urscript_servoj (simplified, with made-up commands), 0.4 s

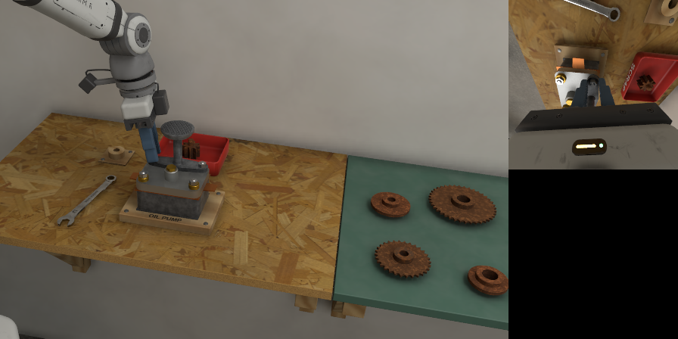R joints 15 14 112 -13 50 -117, 504 -156 102, 3 -18 -98, 94 34 -4, 20. Torso joints 358. Camera -359 -632 685, 81 26 -53, 34 -94 6
servoj([0.2569, 0.2370, 1.9603, -0.2232, 0.8809, -2.0377])
rq_move(209)
set_torso([0.358])

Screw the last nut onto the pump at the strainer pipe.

servoj([0.2565, 0.2352, 1.9620, -0.2252, 0.8784, -2.4664])
rq_move(255)
